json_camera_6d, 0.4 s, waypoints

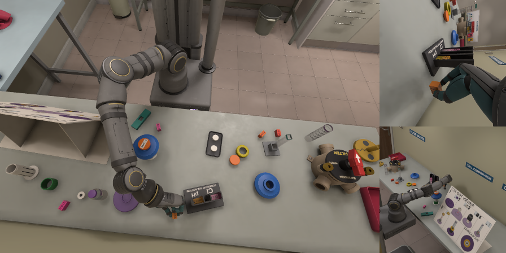R -48 288 559, 4 86 51, 99 -9 7, 5, tips 13 26 104, 13 49 105, 6 37 54. Base. Camera 680, 3 -42 -91
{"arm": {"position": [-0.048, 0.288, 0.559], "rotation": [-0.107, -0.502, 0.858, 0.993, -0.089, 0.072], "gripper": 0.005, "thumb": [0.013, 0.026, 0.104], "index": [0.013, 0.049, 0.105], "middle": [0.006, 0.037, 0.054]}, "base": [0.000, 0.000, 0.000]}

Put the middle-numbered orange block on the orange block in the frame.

{"arm": {"position": [-0.071, 0.268, 0.477], "rotation": [0.165, -0.477, 0.863, 0.975, 0.213, -0.069], "gripper": 0.000, "thumb": [0.014, 0.039, 0.100], "index": [0.015, 0.036, 0.101], "middle": [0.006, 0.037, 0.053]}, "base": [0.000, 0.000, 0.000]}
